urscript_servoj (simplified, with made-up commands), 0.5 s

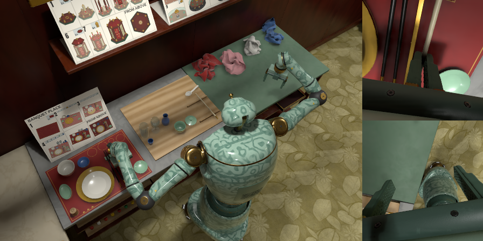R joints 131 80 -85 112 -139 153 -159, 413 -415 234, 2 0 -100, -76 -66 -1, 99. L joints 141 121 -113 115 121 -126 55, 300 575 45, 6 2 -100, 25 -97 0, 6. Torso joints 197. Base. Camera -455 572 1627, 49 -22 -84, -36 -93 3
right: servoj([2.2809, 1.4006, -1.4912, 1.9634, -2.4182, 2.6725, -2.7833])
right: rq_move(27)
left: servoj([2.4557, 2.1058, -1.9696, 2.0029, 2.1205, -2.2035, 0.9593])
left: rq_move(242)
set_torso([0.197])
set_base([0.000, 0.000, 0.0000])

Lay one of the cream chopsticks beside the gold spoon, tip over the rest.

left: servoj([2.5029, 2.1142, -2.0383, 1.9964, 2.0718, -2.1909, 0.9507])
left: rq_move(254)
set_base([0.000, 0.000, -0.0004])
